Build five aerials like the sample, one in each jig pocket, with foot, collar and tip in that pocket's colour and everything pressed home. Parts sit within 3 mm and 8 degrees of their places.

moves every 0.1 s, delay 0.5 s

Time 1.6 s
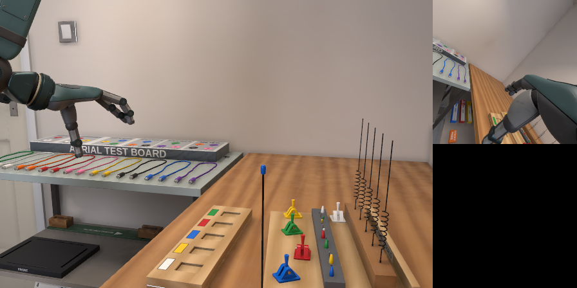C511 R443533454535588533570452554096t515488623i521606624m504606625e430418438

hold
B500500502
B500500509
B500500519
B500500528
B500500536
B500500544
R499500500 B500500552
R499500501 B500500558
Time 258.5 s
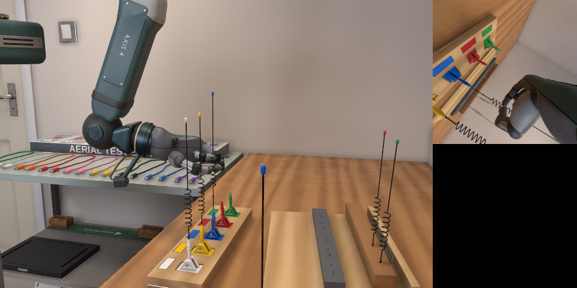C511 R499547433568525431572499570000t518534607i519554608m507545563e469445445

hold
R500501500
R500502500
R500502500
R500502500
R499503500
R499503500
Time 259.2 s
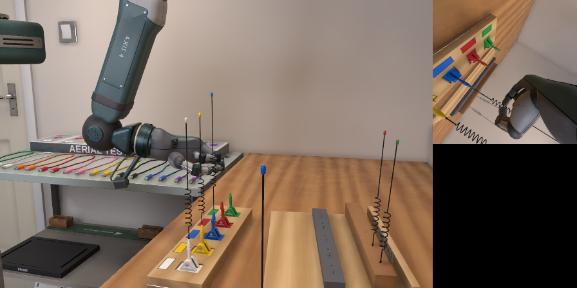C511 R499547433568525431572499570000t518534607i519554608m507545563e469445445

R500503500
hold
hold
hold
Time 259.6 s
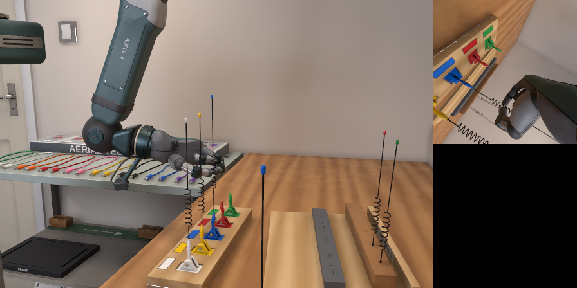C511 R499548433568525431572499570000t518534607i519554608m507545563e469447445

hold
R500501500t500506497i502491495
Rt500508496i502489493
R500502500
R500503500t500509496i501489493
R500503500
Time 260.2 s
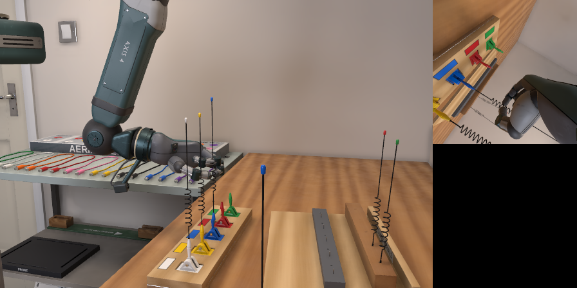C511 R499549433568525431572499570000t518534607i519554608m507545563e469447445

hold
R500499500
R500498500
R499498500
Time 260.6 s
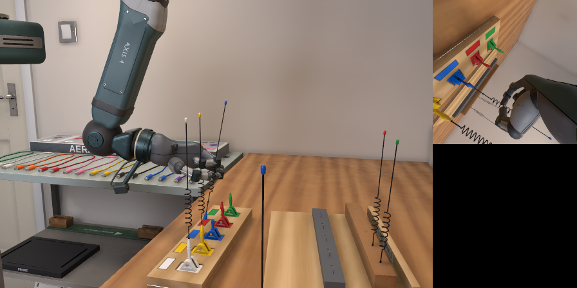C511 R499550433568525431572499570000t517534607i521553608m507545563e469448445

R498499501
R499501501
R500502500
R500503500
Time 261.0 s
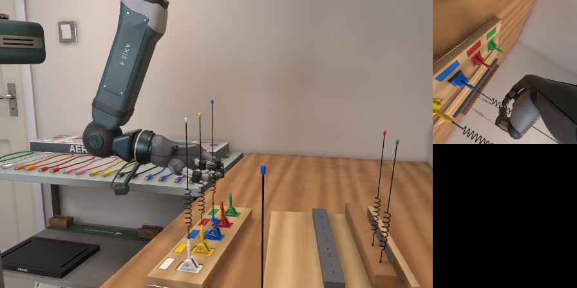C511 R499550433568525431572499570000t517534607i519554609m507545563e469448445

R500504500
R500505500
R499505500
R499503500
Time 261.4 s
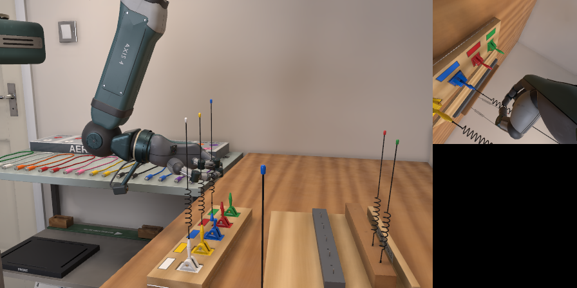C511 R499550433568525431572499570000t517534607i519554609m507545563e470449445

R500502500
hold
hold
hold
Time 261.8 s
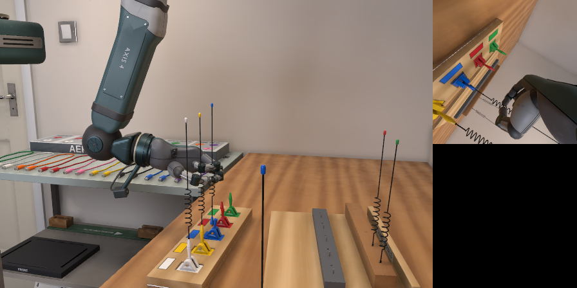C511 R499552433568525431572499570000t517534607i519554609m507545563e470451445

hold
hold
hold
hold
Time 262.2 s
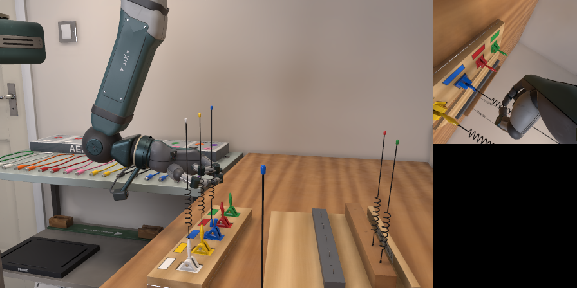C511 R499553433568525431572499570000t517534607i519554609m507545563e470451445

hold
hold
hold
hold
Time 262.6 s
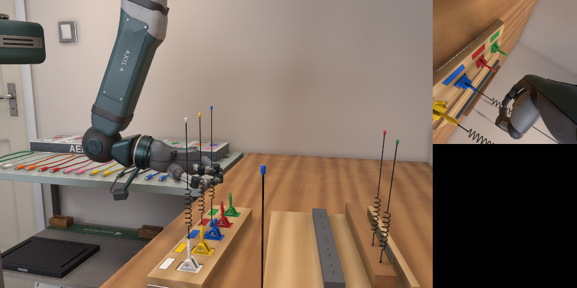C511 R499553433568525431572499570000t517534607i519554609m507545563e470451445

hold
hold
hold
hold
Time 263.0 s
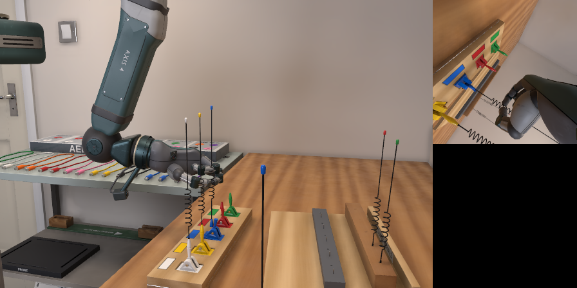C511 R499553433568525431572499570000t517534607i519554609m507545563e470451445

hold
hold
hold
hold
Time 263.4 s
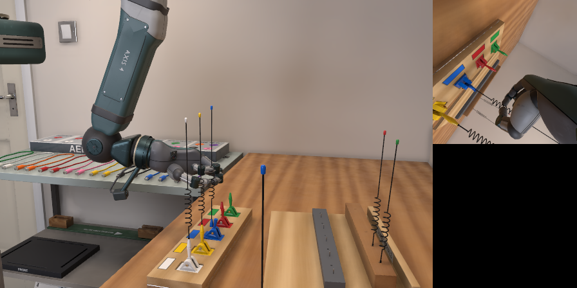C511 R499553433568525431572499570000t517534607i519554609m507545563e470451445

hold
hold
hold
hold
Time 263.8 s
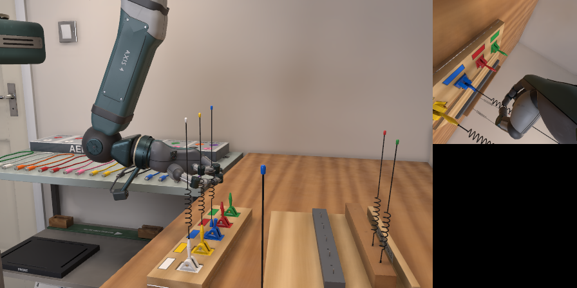C511 R499553433568525431572499570000t517534607i519554609m507545563e470451445

hold
hold
hold
hold
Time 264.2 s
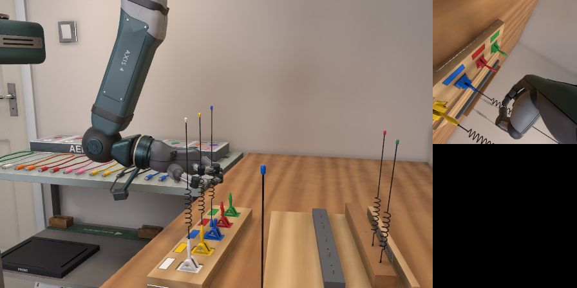C511 R499553433568525431572499570000t517534607i519554609m507545563e470451445

hold
hold
hold
R500496500
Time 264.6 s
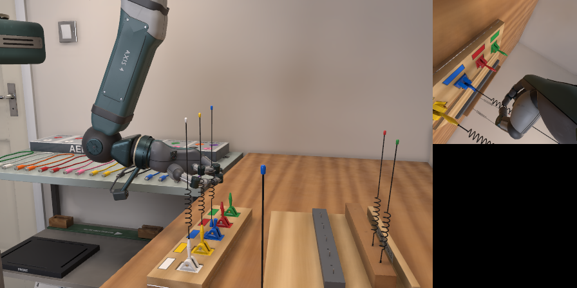C511 R499553433568525431572499570000t517534607i519554609m507545563e470451445

R500493500t501508496i502490493
R500492500t501507497i502491494
R500493500t501506497
R500494500499500499500i500492495
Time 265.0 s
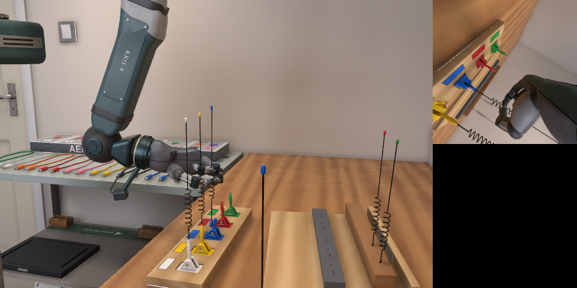C511 R499553433568525431572499570000t517534607i519554609m507545563e470451445

R500495500498500498500t501505497
Ri500493495
hold
hold
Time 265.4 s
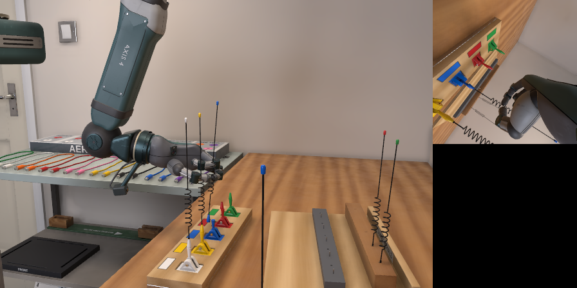C511 R499550433568525431572499570000t517534607i521553609m507545563e469448445

Rt500505498
hold
hold
R500499501499500503500
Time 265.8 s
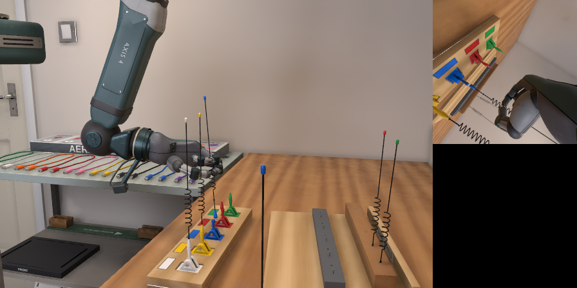C511 R499548433568522430571499570000t518534607i519554609m507545563e469448445

R501499501499499506500
R500499500
hold
hold
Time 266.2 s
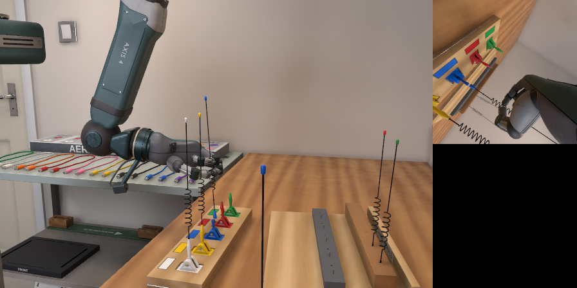C511 R499548433568522430572499570000t518534607i519554609m507545563e469448445

hold
R500501500t500507496i502491494
Rt500509496i502489493
R500502500
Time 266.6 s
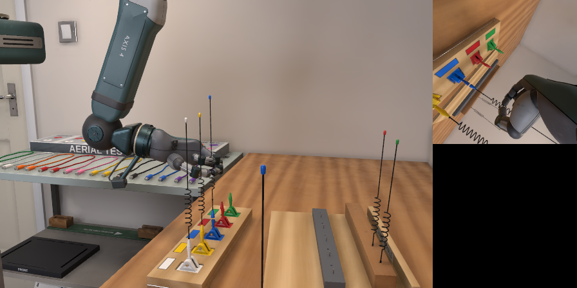C511 R499548433567525431571503570000t518534607i519554609m507545563e469445445

R500502501t501509495
R500502501
R500503500
R500504500
R500505500
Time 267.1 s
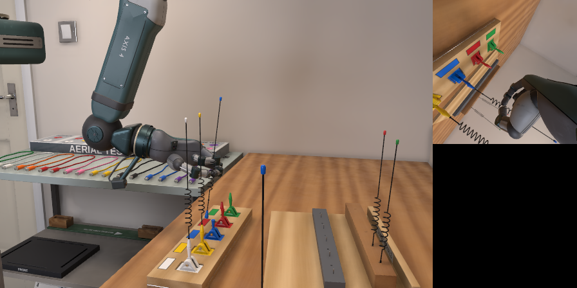C511 R499549433567525431571503570000t518534607i520553609m507545563e469446445

R500506500
R500505500
R500504500
R499503500
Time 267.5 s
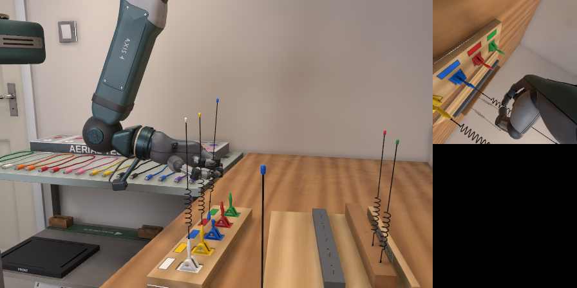C511 R499550433568525431571503570000t517534607i520553609m507545563e469447445

hold
hold
R500500500
hold
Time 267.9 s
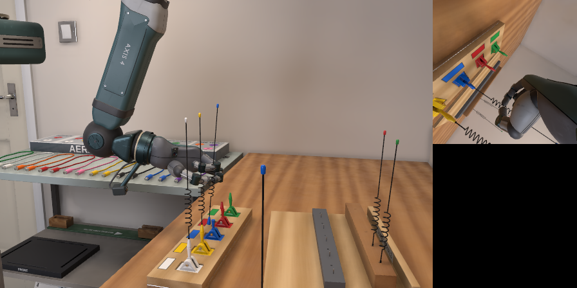C511 R499552433568525431571503570000t517534607i520553609m507545563e470449445

R500499500
R500496500t501508496i501491493
R500492500t501507497i501491494
R500490500t501506497i500492494
R500490500i499492495
R500494499499500495500i500493495
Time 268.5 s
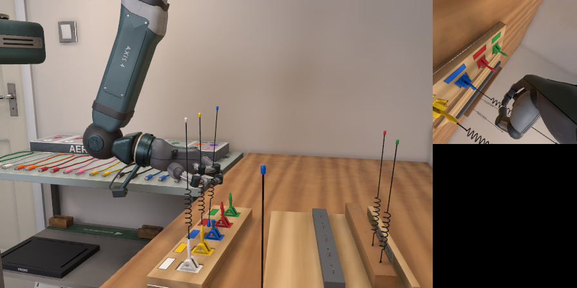C511 R499553433568525431571503570000t517534607i520553609m507545563e470449445

R500497499498500491500t500505497
R500500500499500493500
R500500500t501505498
hold
